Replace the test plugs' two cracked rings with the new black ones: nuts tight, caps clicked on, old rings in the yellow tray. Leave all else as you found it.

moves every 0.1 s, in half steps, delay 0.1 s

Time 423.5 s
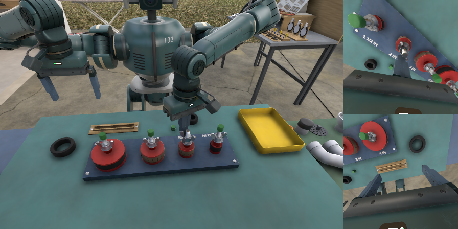C541 R436576353500600500401500490110e373541389 L512596339500600500413500450000e568527389

L501498436500510500500e470524476
L534498448500508502500e499520488
L556500468498508502500
L562500500498508500500
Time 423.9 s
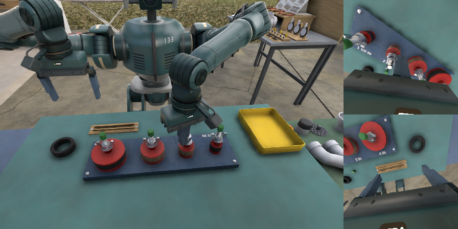C541 R435577353500600500401500490110e373541389 L514596328500600501410500456000e562531384

L554498530500510500500
L530498552500510500500
L502498562500508500500
L468498554500508498500
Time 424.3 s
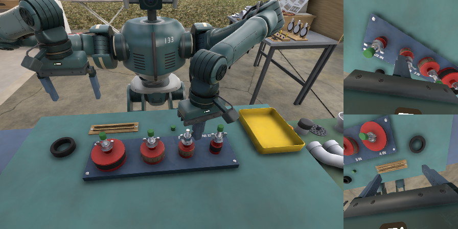C541 R436576353500600500401500490110e373541389 L523595335499600500407499463000e573530389

L445498534500510498500e474484496
L438498499500510500500e453494481
L444498470502508500500e446508472
L468498448502508500500e452520470
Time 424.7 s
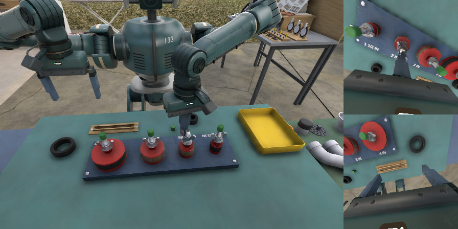C541 R436576353500600500401500490110e373541389 L512595339500600500405500469000e569527389

L499498438500510500500e470524476
L532500446498510502500e499520488
L555500466498508502500
L562500498500508500500
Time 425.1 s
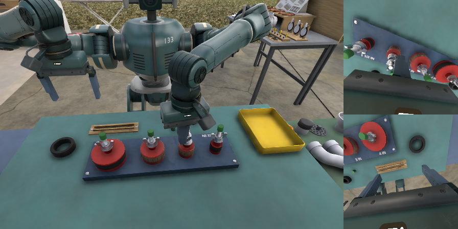C541 R435576353500600500401500490110e373541389 L514595328500600500403500476000e562532384

L556498528500510498500
L532498552500510498500
L503498562500508500500
L470498552500508500500e507480517
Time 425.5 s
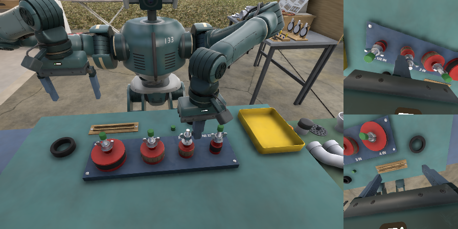C541 R436576353500600500401500490110e373541389 L523594335500600500402500482000e573531388

L447498534500510500500
L438498501500510500500
L442498474502508500500
L466498449502508500500
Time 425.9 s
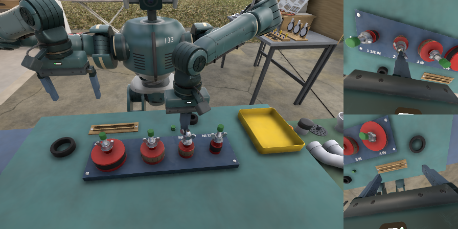C541 R436576353500600500401500490110e373541389 L512594339501600500401500489000e570529389

L495500437500510502500
L530500446500510502500
L553500466500508500500
L562498497498508500500e541496517
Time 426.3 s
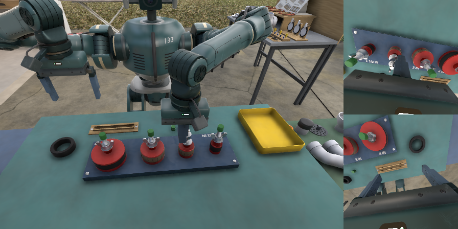C541 R435577353500600500401500490110e373541389 L513594328500600501400500496000e563533383

L558498524498508500500e554486530
L536498551500510500500
L505498563500510498500
L472498554500508498500
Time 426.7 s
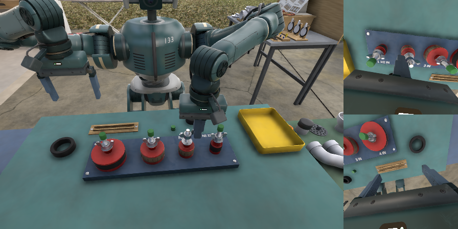C541 R436576353500600500401500490110e373541389 L523593334500600500400500503000e573532388

L447498536500508500500
L440498504502510500500
L443498484502510500500
L474500494e478498492
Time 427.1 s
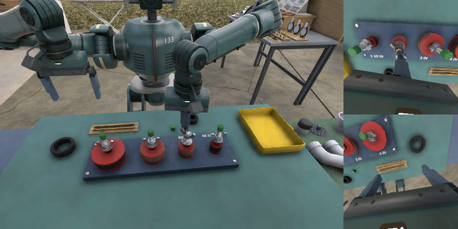C541 R436576353500600500401500490110e373541389 L513593339501600500400501510000e571530388

L511500513e513492511
L533498516e533494518
L537500511500500502540
L524502504500500500540
